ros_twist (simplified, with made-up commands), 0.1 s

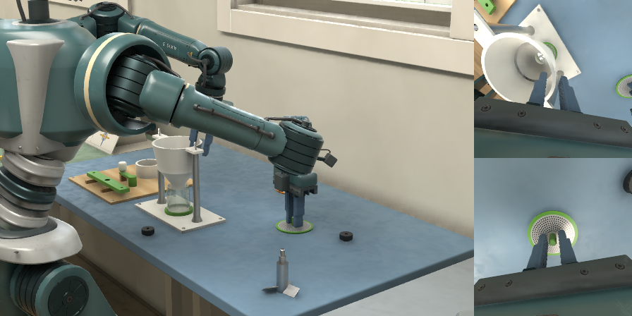R 483 -264 19, 0 -1 -100, -34 -94 1, 19. L 401 -50 165, -10 17 -98, 46 -86 -20, 21. Base. Camera -858 -1261 658, 72 63 -28, 65 -76 -1

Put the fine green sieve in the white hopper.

right_twist: {linear: {x: 0.000, y: 0.000, z: 0.000}, angular: {x: 0.00, y: 0.00, z: 0.00}}
right_gripper: {position: 0.000}
left_twist: {linear: {x: 0.000, y: 0.000, z: 0.000}, angular: {x: 0.00, y: 0.00, z: 0.00}}
left_gripper: {position: 0.039}
cmd_vel: {linear: {x: 0.000, y: 0.000}, angular: {z: 0.00}}
